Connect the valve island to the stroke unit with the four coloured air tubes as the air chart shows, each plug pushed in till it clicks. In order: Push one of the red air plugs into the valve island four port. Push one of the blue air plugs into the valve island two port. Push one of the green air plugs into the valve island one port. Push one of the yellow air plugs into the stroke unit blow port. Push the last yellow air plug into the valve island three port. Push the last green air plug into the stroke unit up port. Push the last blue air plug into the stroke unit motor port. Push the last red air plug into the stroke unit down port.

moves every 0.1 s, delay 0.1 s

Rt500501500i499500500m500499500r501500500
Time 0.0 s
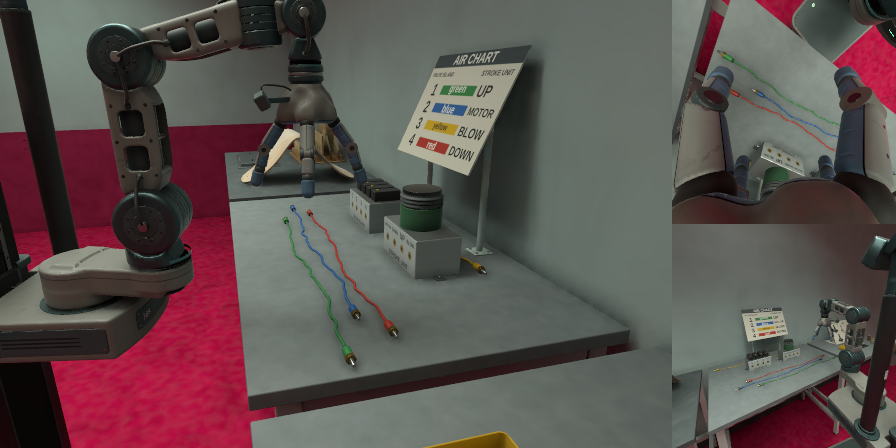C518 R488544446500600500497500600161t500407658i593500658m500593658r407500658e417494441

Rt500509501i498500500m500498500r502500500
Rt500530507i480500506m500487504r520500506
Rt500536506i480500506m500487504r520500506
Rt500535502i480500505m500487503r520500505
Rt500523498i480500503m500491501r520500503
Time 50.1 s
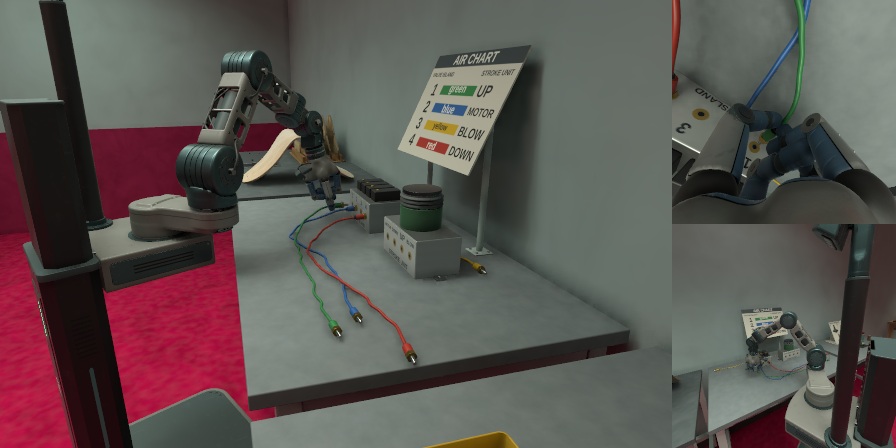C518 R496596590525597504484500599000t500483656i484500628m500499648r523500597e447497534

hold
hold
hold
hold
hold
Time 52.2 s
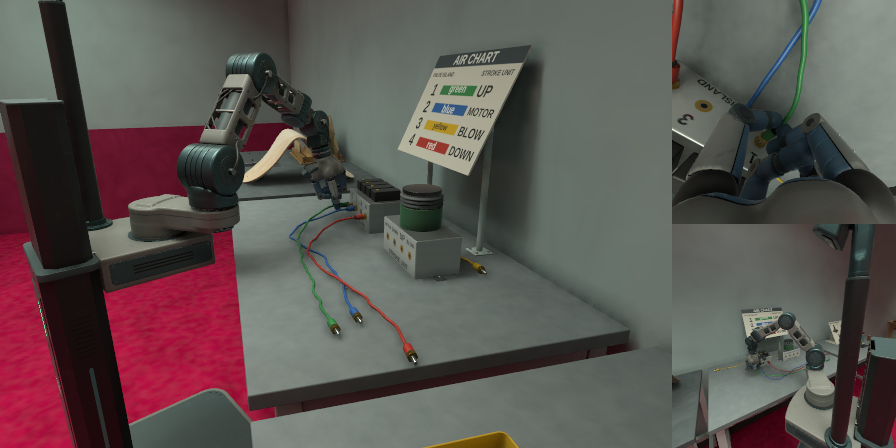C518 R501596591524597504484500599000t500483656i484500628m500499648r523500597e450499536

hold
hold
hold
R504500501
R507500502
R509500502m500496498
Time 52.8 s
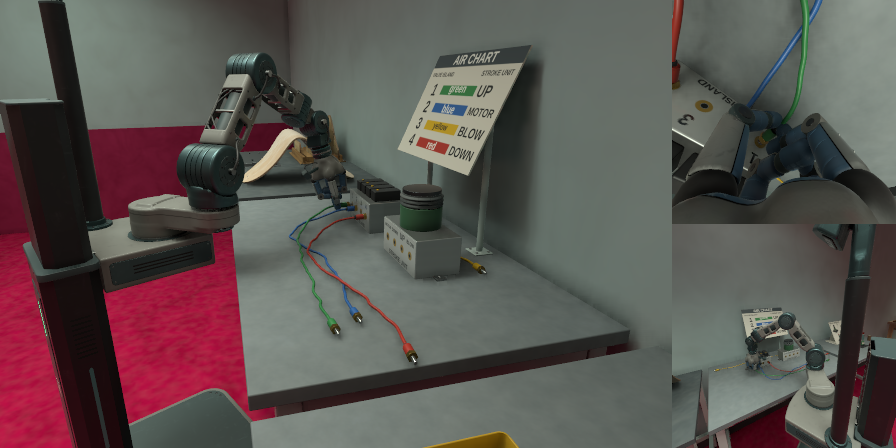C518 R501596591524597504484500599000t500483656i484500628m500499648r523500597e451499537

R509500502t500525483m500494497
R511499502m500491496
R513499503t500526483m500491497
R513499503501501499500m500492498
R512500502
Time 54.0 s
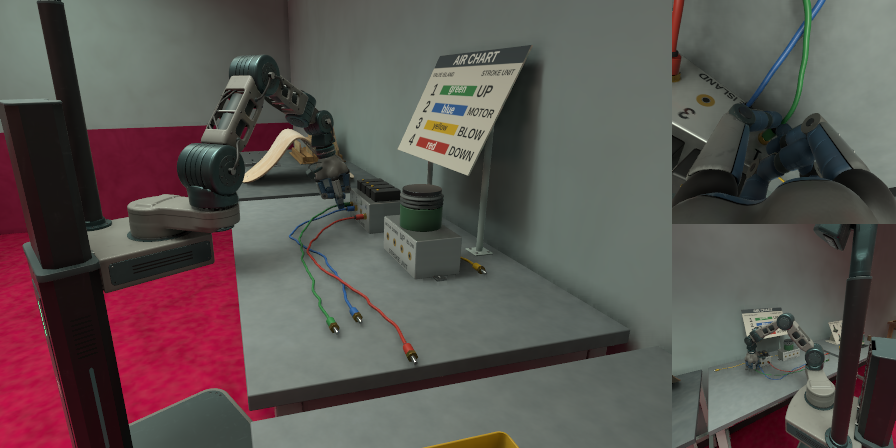C518 R503596592524597504484500599000t500483656i484500628m500499648r523500597e452500538

R501500499
R500500499
R499500499m500495497
R498500499m500493495
Rm500490494
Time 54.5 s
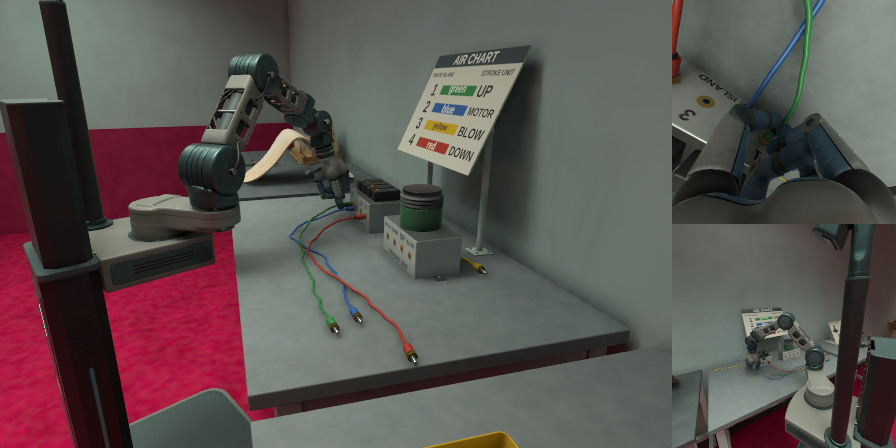C518 R503596592525597504485500599000t500484656i484500628m500500648r523500597e451499537

R498499500t500526482
Rm500490496
Rm500491497
hold
Rt500509493m500495498
R498500499t500489497m500492496
Rm500489495
Rt500489496m500489494
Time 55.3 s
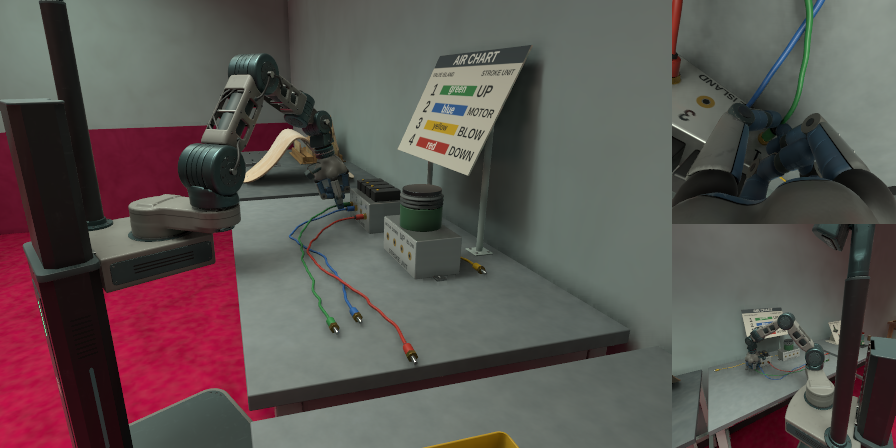C518 R503596592525597504485499599002t500478654i484500628m500498648r523500597e451499537

Rt500489502m500490493
Rt500493503m500492492
Rt500497504m500496496
Rm500498498
Rt500500502m500499499
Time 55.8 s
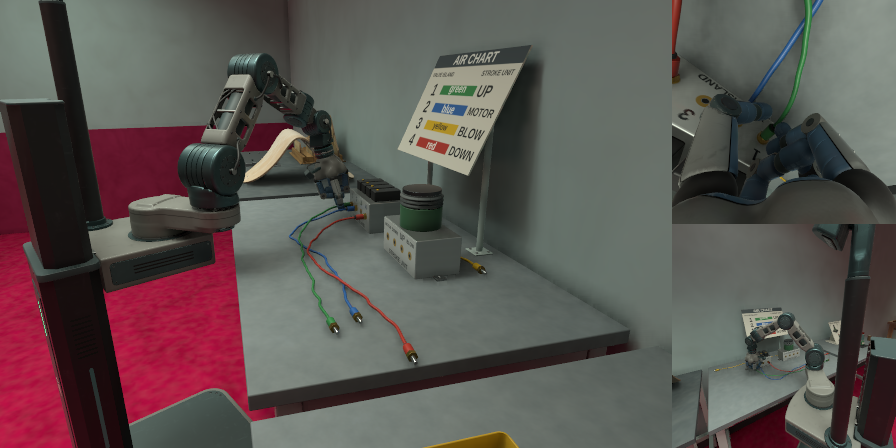C518 R503596592525597504484499599013t500466657i484500627m500497648r523500596e451499537

Rt500499501
hold
Rm500498498
hold
R499500499
R499498499
R498495499
R496489500499498500500
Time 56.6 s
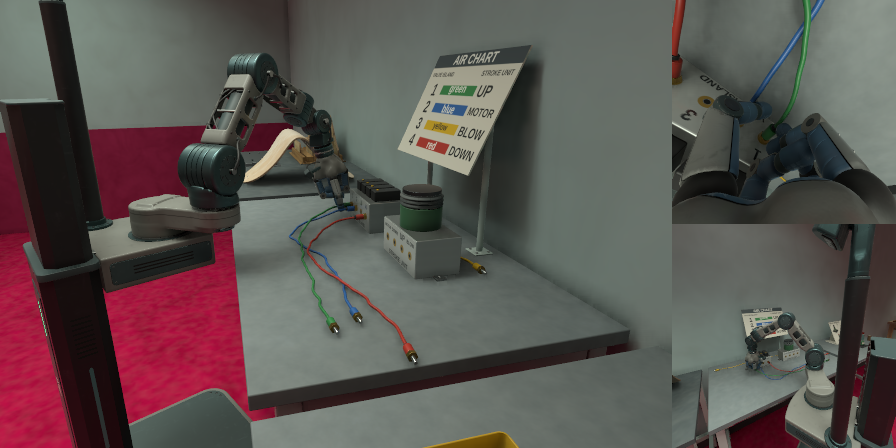C518 R502595591525597504485500599014t500465658i484500628m500498648r523500596e450498536

R493484502498495500500
R491481506497491500500
R490482509496487499500
R492483514495484499500
R494485518494483498500
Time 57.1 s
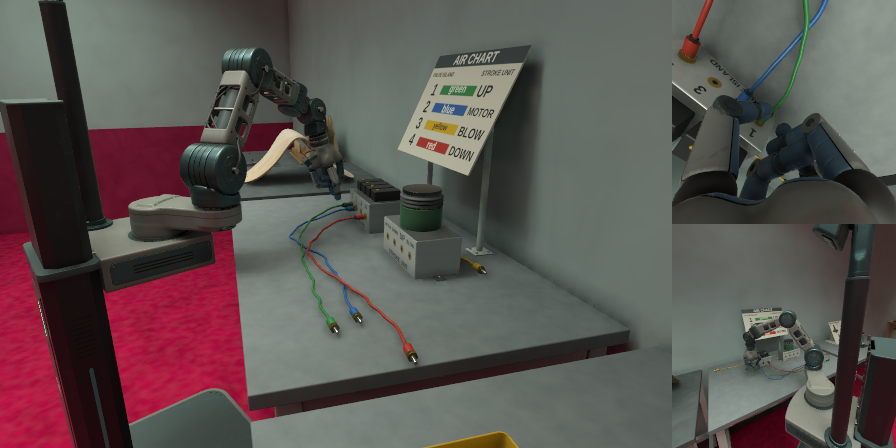C518 R498586595525597503466506594014t500465658i484500628m500498648r523500596e447495537

R497487522495482498500
R499490525495482498500
R502492528495483497500
R505494531495483496500
R508496532495482496500e502512526
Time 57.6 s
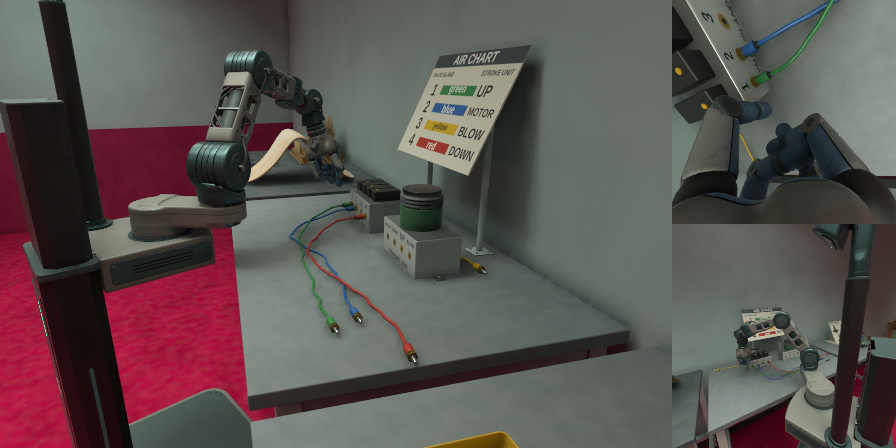C518 R498580609529596503438516577014t500465658i484500628m500498648r523500596e447497548

R511497533496482496500
R513499534496482496500
R514501536497482495500
R516504536497482494500
R519504535498482494500
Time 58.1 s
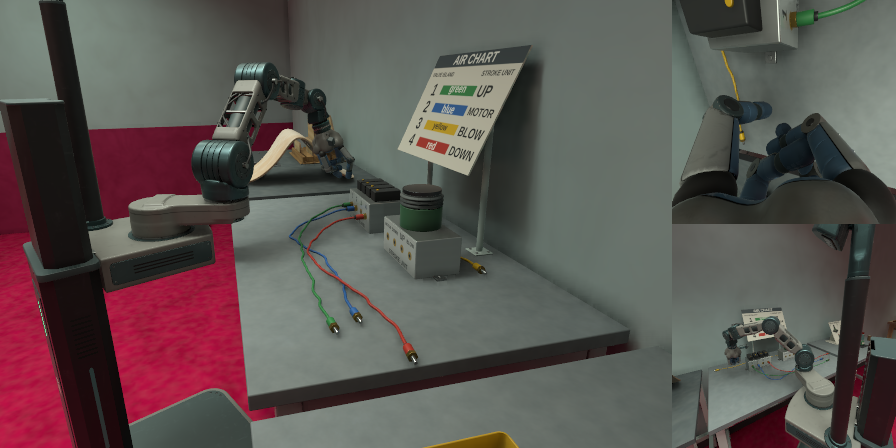C518 R506580628534594506418527550014t500465658i484500628m500498648r523500596e450505564

R520506534498482494500
R521508533498482494500
R522509532499482494500
R524510530499483494500
R525511526500483494500
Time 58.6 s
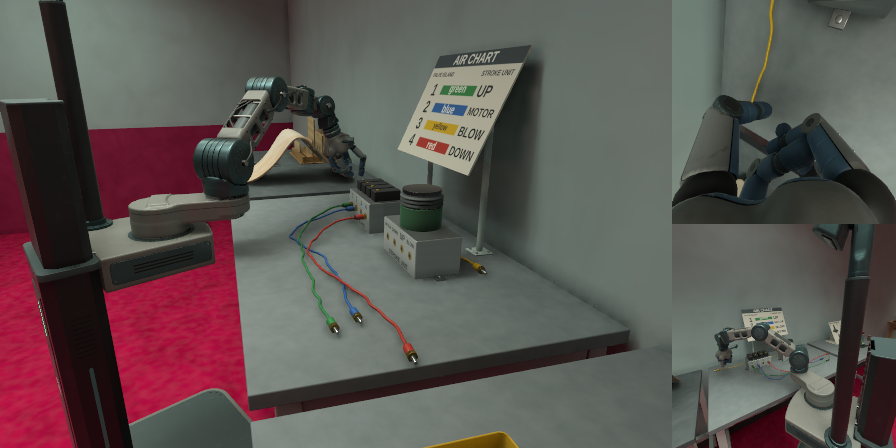C518 R517584645539591514409536520014t500465658i484500628m500498648r523500596e454514577

R525513524500482494500
R528516520501483494500e517524508
R531518518501485494500
R531519512501489496500
R527518508502493497500
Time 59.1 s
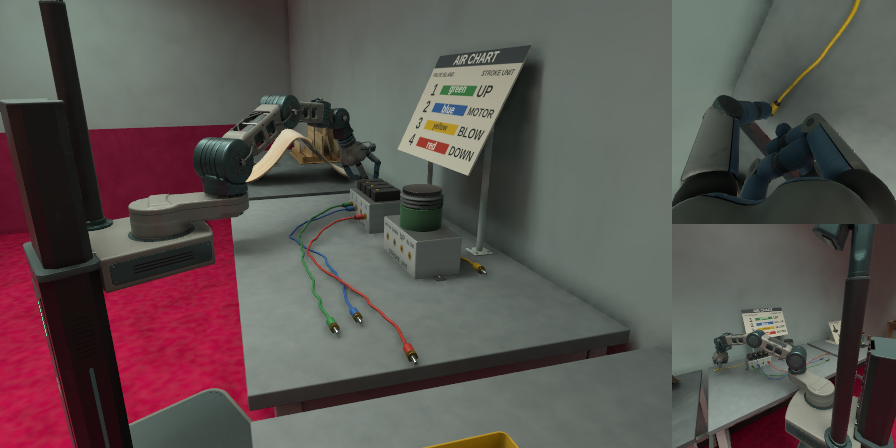C518 R532593656542587525411545494014t500465658i484500628m500498648r523500596e462526583

R519513504
R512508501501499500500
hold
hold
hold
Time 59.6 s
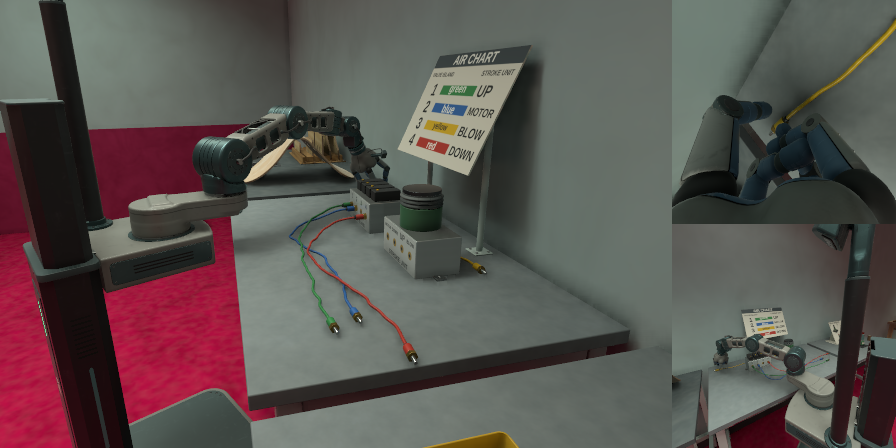C518 R538597657542587527411545491014t500465658i484500628m500498648r523500596e466532584

R500502500
R500506501
R500511501500499499500
R500514501
R500515500
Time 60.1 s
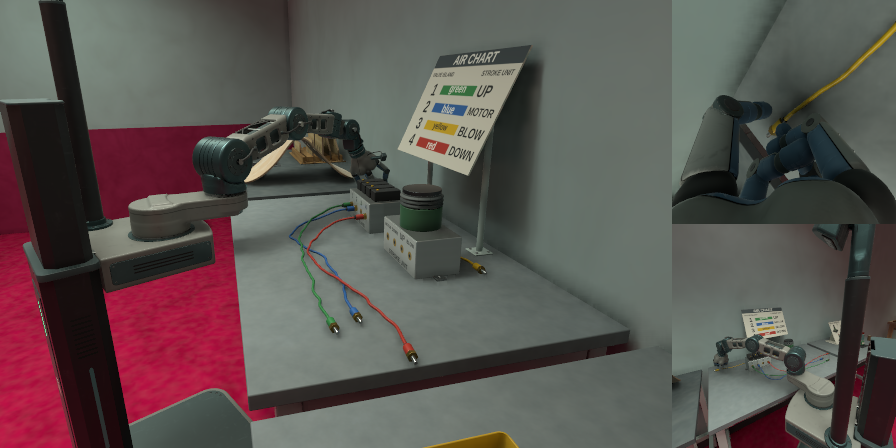C518 R538601658542586528412546490014t500465658i484500628m500498648r523500596e466533584

R500514500
R500511500
R500508500
R500506500
hold
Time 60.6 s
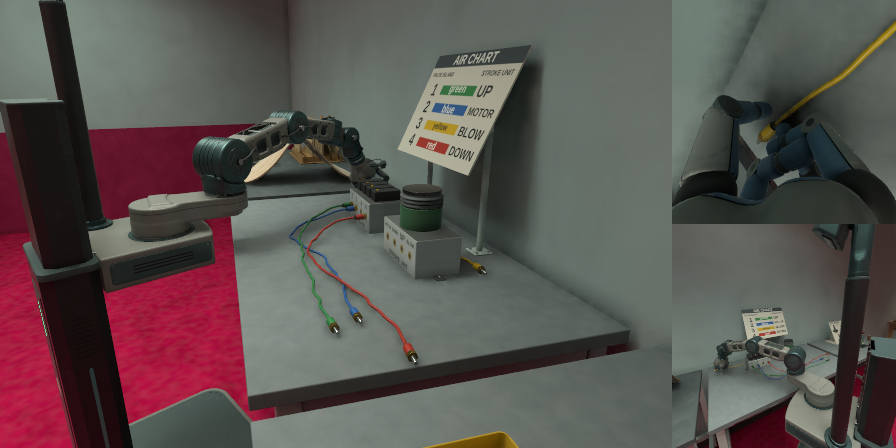C518 R538607658542586528412546491014t500465658i484500628m500498648r523500596e466535585

Rm500498499
R500501500500499501500m500497498
hold
R500501500500500500500m500496497
Rm500495497
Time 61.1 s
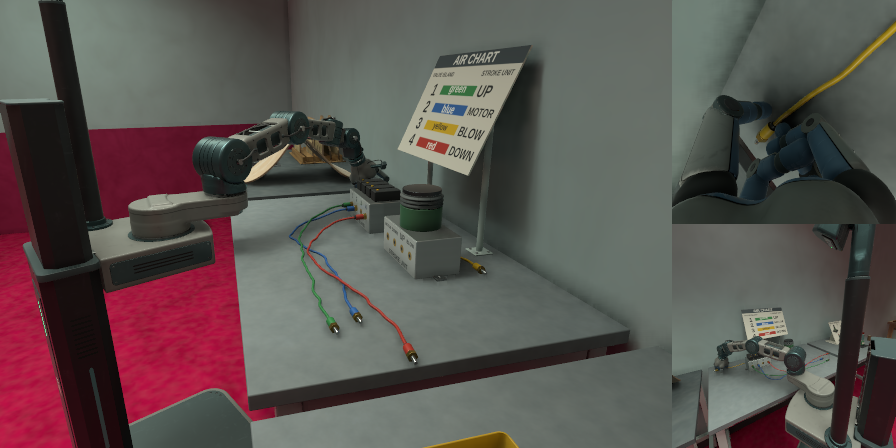C518 R538607658542586528412546490013t500465658i484500627m500497647r523500596e466536585

Rm500495497
Rt500511500m500498499
Rt500513502m500499499
Rt500521495
Rt500525489
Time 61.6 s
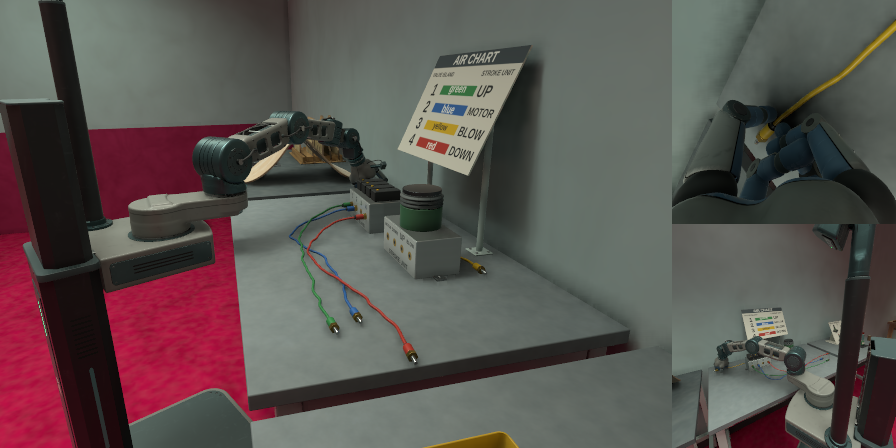C518 R538607658542586528412546490002t500477659i484500627m500498648r523500596e466535585

Rt500529483
Rt500528482m500496498
Rt500528481m500493497
Rt500528481m500491497
Rm500492498
Rm500492499
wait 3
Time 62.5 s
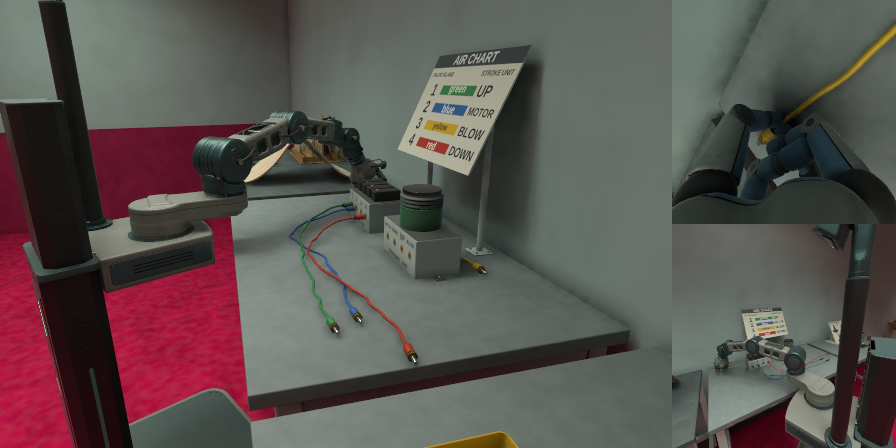C518 R538606658542586528412546490000t500483657i484500628m500498648r523500596e466535585

R499500500
R499496500
R499488501
R499478503m500497497
R499469506501500500500m500496495
R497463509m500494493
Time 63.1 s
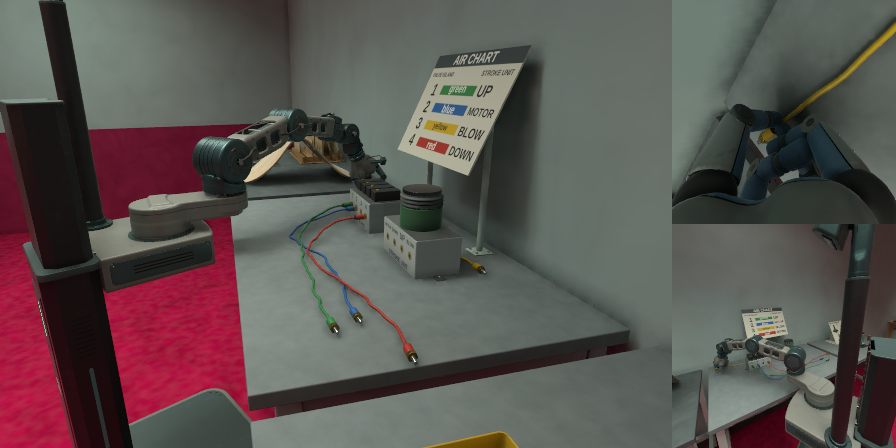C518 R537600658542586528412546490000t500484656i484500628m500499648r523500596e465532585

R494457509503500499500m500489493e494487500
R491453507506500497500m500491496e493479489
R491449502509501496500t500526481m500492499
R490447500511501496500
R488447500512500496500
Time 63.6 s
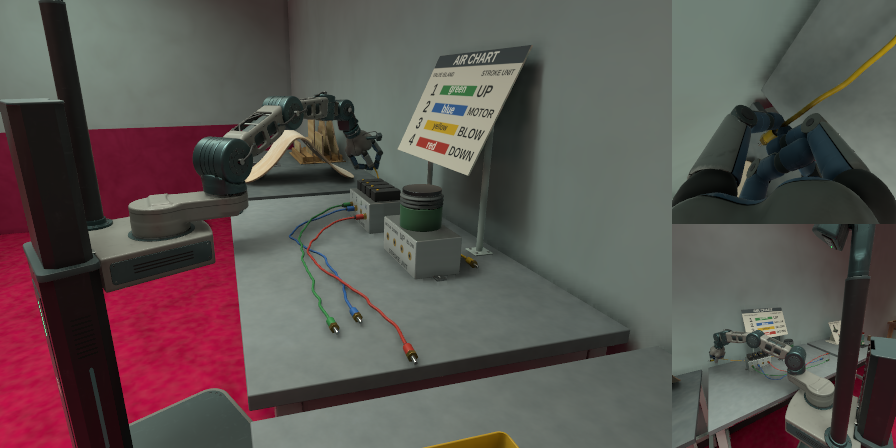C518 R534575662546581537414551496000t500486656i484500628m500501647r523500596e461519578

R488447499512500496500
R489447499512501496500
R489448500512500496500e491482478
R488448500512500495500e490484479
R488447498512500495500e490484481
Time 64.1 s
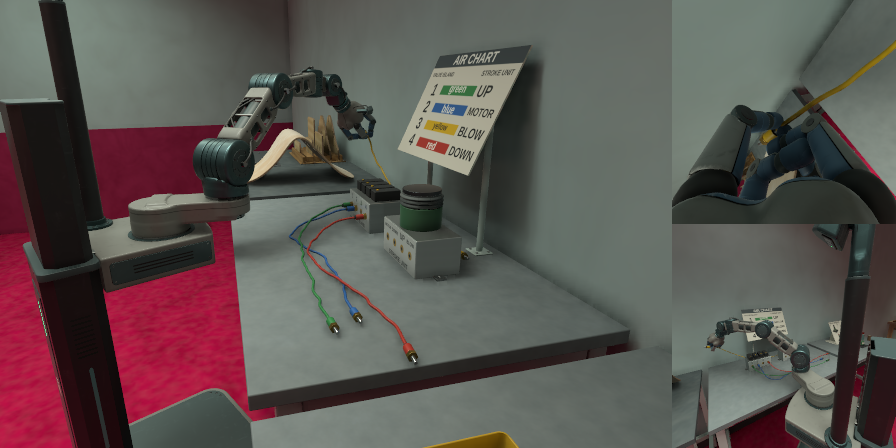C518 R528546662552566553418557509000t500485656i484500628m500500647r523500596e455507565

R486447499511500495500
R485449499511500495500
R483450499511500495500
R483449498510499494500
R482449499510499494500
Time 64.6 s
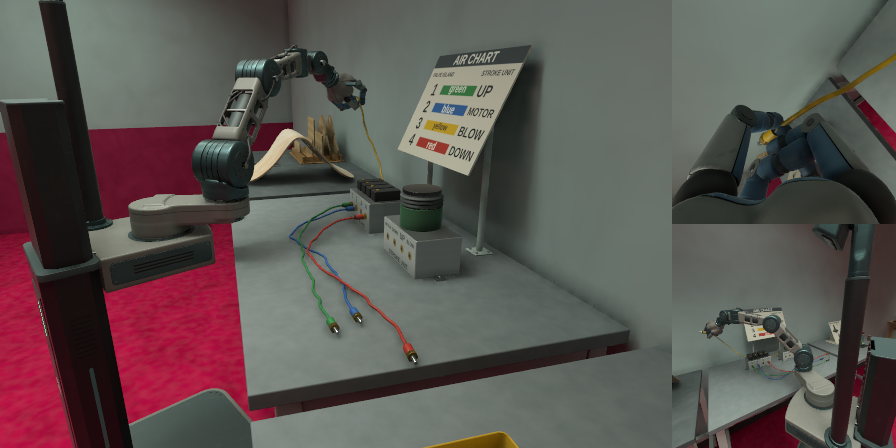C518 R520518662558548566424562522000t500485656i484500628m500500647r523500596e448499556

R481450499511499494500
R482450499511499494500
R482449499511500494500
R479451499510499494500e490495494
R476453499510498494500
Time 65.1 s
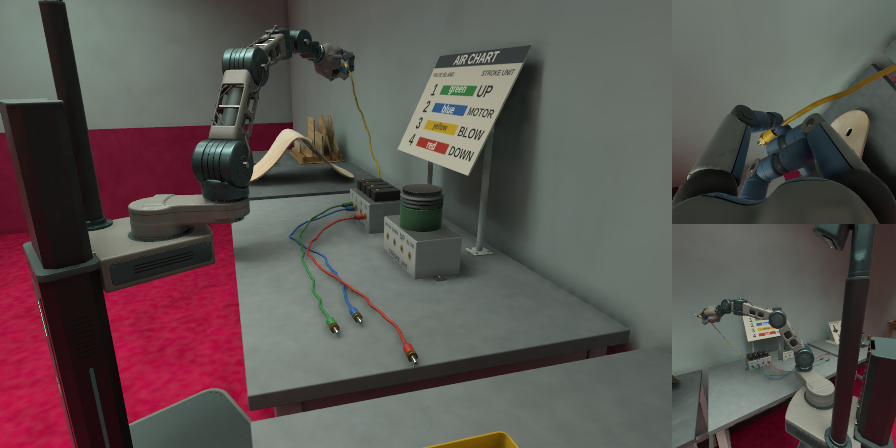C518 R510490661561528574431564533000t500485656i484500628m500500647r523500596e442494551

R472456497510498496500
R467460497510497497500
R461462498510496498500
R461463497510496498500
R461464497509496498500
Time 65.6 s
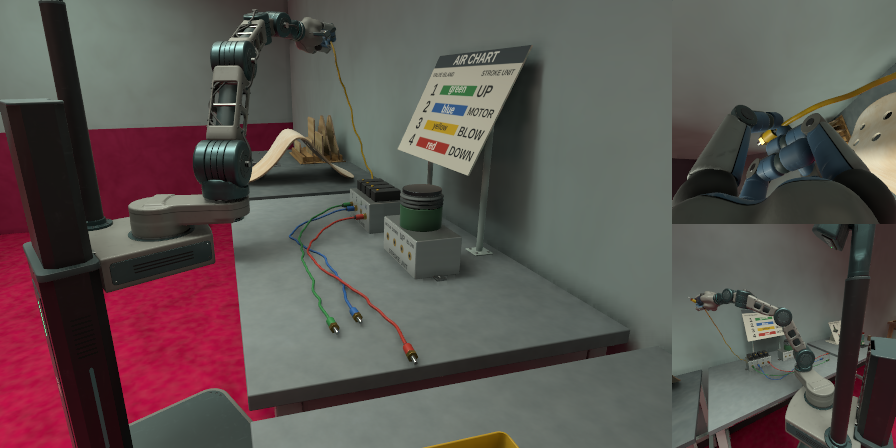C518 R492467660558510581433562541000t500485656i484500628m500500647r523500596e436490545

R461465498509496498500
R460466496509495499500
R459471493509495501500
R457482488507495503500
R455492484505494505500
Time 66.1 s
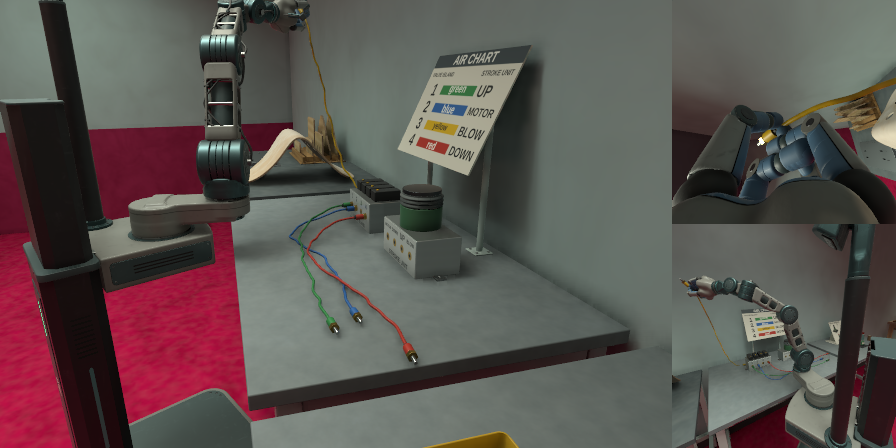C518 R470450658551495586430555545000t500485656i484500628m500500647r523500596e430486540

R453500480503494507500
R452505477502494509500
R451507477502493510500
R452508478502493510500e498499480
R455507478502494509500
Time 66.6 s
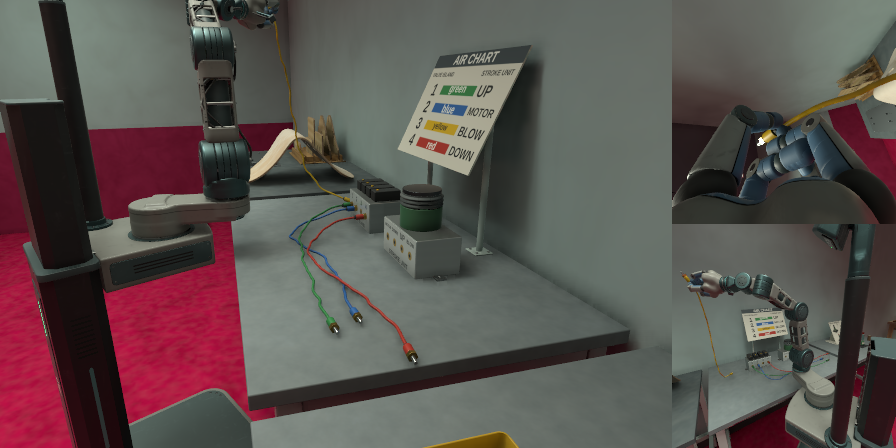C518 R444451646541496591417541539000t500485656i484500628m500500647r523500596e428484527

R458506480502494508500
R468505487501495506500
R481504492500497504500
R491502496
hold
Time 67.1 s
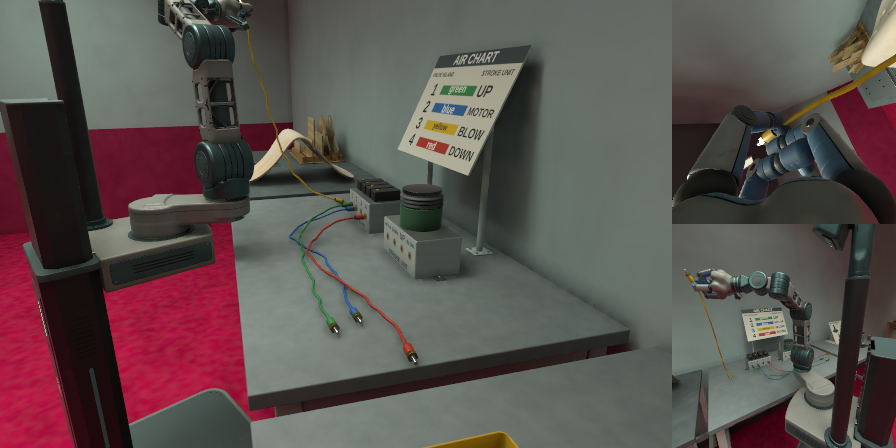C518 R427453638534498594411530533000t500485656i484500628m500500647r523500596e428484524

hold
hold
hold
hold
hold
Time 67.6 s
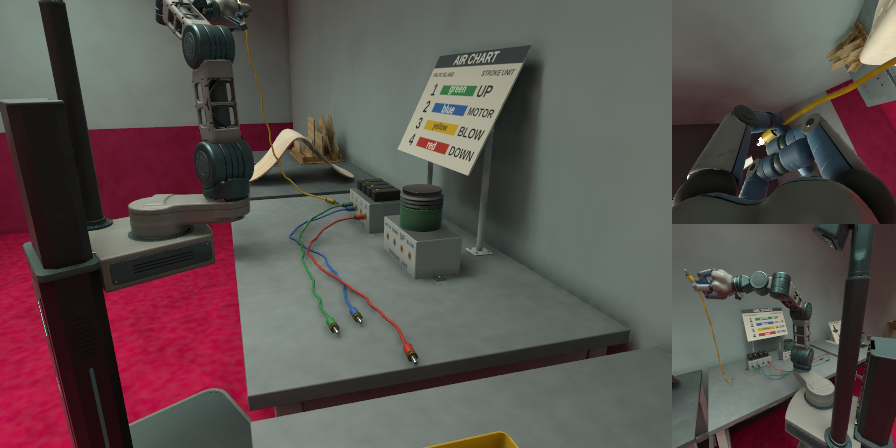C518 R427453638534498594411530533000t500485656i484500628m500500647r523500596e428484524

hold
hold
R505502496499501501500
R511506490499503501500
R520511482498506502500
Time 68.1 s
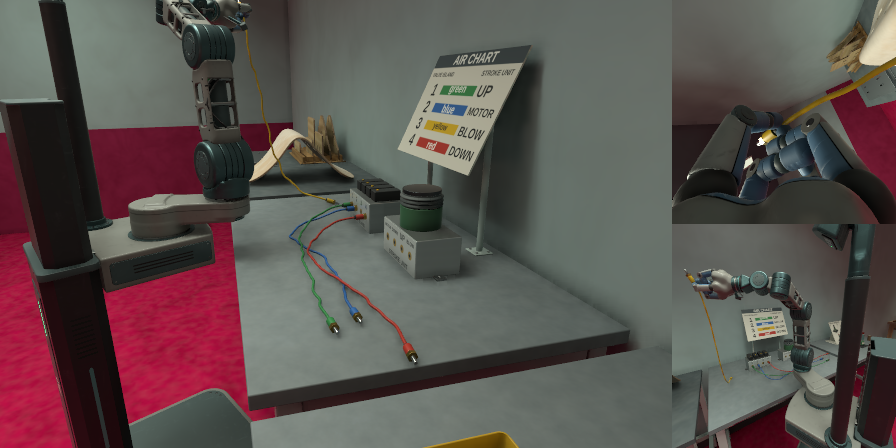C518 R429454637535499594411530534000t500485656i484500628m500500647r523500596e429484523

R528516476497508503500
R534518472497509504500
R537519470497510504500
R538520469496511504500
R538521469496511504500
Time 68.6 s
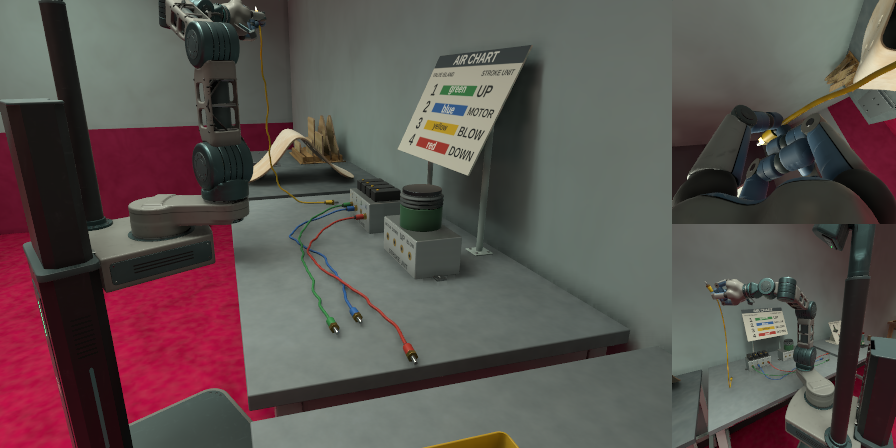C518 R446463623549505587416527547000t500485656i484500628m500500647r523500596e434484511

R537521469496510504500
R538520469496510504500
R538520469496511504500
R537521470496511504500
R537520470496511504500
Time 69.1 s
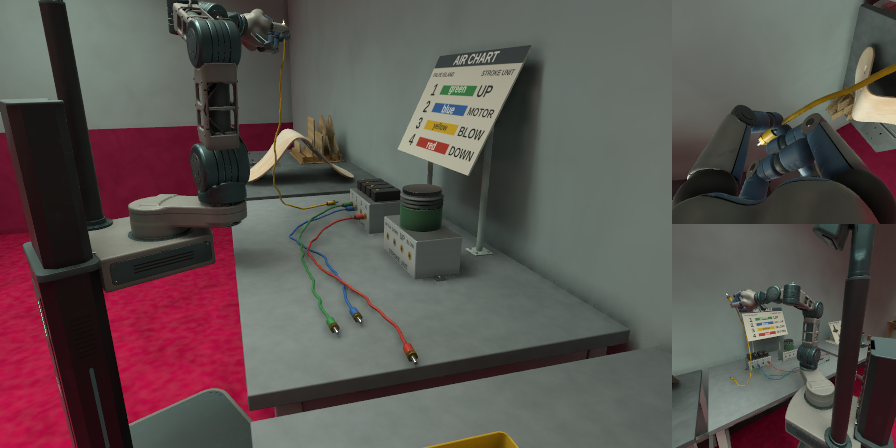C518 R466475606565515575424524561000t500485656i484500628m500500647r523500596e437485499

R538520469496511504500
R537520469496510504500
R537520469496510504500
R536521469496511504500
R533522468496511505500
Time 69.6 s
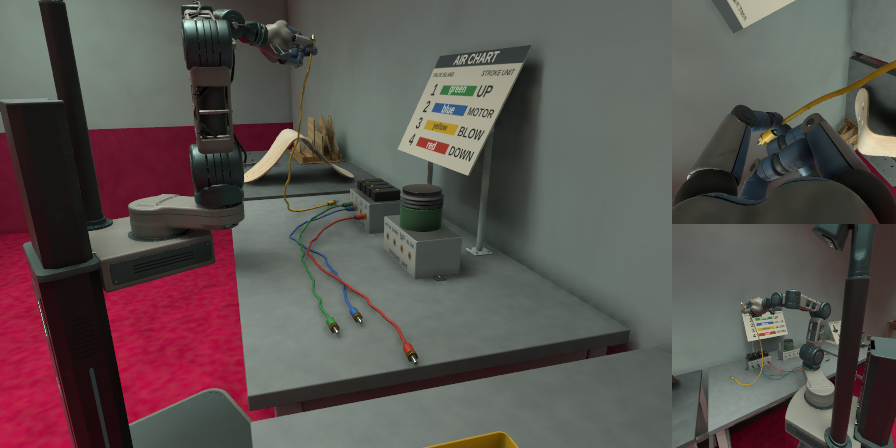C518 R487486589576524560435524572000t500485656i484500628m500500647r523500596e435486488

R525524465497510508500
R518526461497509511500
R512528459497509513500
R508529459497510514500
R506530458497510515500
